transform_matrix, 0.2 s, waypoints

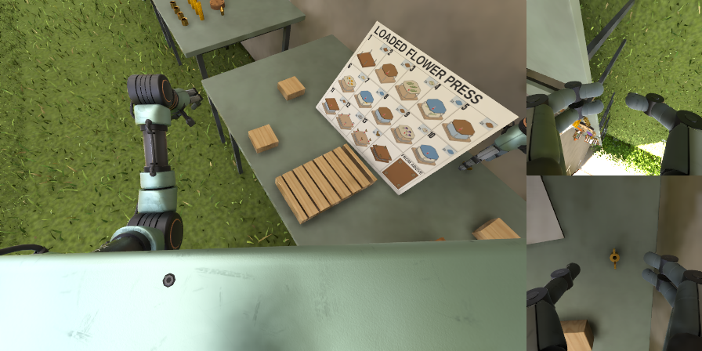R 429 -675 48, 0 0 -100, 39 -92 -1, 79, tips 0 -53 146, 12 44 145, -12 43 145. L 634 231 86, 58 -1 -82, -47 82 -34, 24, tips 0 22 129, 12 -20 131, -12 -20 130. Base. Camera 116 -4 613, 45 -1 -89, -3 -100 0
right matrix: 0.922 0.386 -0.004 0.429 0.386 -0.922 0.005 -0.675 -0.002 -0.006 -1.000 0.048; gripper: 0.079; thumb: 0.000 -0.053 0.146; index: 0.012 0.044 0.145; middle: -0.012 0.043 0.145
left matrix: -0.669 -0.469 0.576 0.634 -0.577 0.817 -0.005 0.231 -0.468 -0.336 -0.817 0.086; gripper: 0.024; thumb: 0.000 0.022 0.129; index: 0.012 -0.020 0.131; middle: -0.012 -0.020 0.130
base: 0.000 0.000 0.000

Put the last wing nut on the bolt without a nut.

right matrix: 0.922 0.387 -0.004 0.429 0.387 -0.922 0.005 -0.675 -0.002 -0.006 -1.000 0.049; gripper: 0.061; thumb: 0.000 -0.044 0.144; index: 0.012 0.031 0.131; middle: -0.012 0.031 0.131
left matrix: -0.669 -0.469 0.577 0.634 -0.577 0.817 -0.005 0.231 -0.469 -0.336 -0.817 0.086; gripper: 0.025; thumb: 0.000 0.021 0.129; middle: -0.012 -0.020 0.131
